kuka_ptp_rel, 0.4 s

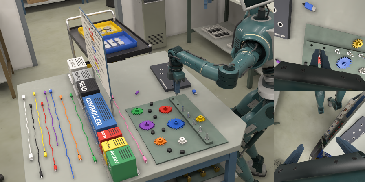R joints 156 43 -120 99 -43 103 -131, 354 -218 352, 0 0 -100, 0 100 0, 110. L joints 120 82 -115 114 96 -93 72, 373 393 93, 0 0 -100, -65 76 0, 9. Torso joints 336. Base. Camera -62 1774 986, 37 -77 -52, -92 -38 -8

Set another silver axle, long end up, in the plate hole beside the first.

R: PTP_REL {A1 0.05, A2 -0.04, A3 0.03, A4 0.01, A5 0.04, A6 0.02, A7 0.05}
L: PTP_REL {A1 -0.90, A2 -16.63, A3 -1.46, A4 -4.58, A5 5.41, A6 6.30, A7 9.72}
L: GRIP(0.0)
